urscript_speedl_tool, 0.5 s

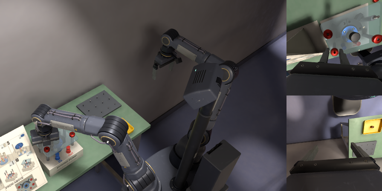R 253 1223 1398, 0 100 0, -74 0 -67, 110. L -261 1333 950, 1 100 0, 93 -1 36, 32. Base. Camera 1479, 9 71 70, 99 -12 0

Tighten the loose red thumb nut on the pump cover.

speedl(in_tool([0.000, 0.000, 0.000, 0.00, 0.00, 0.00]), a=5) # right
rq_move(0) # right
speedl(in_tool([0.000, 0.000, 0.001, 0.00, 0.00, -0.27]), a=5) # left
rq_move(254) # left
set_base([0.000, 0.000, 0.000])
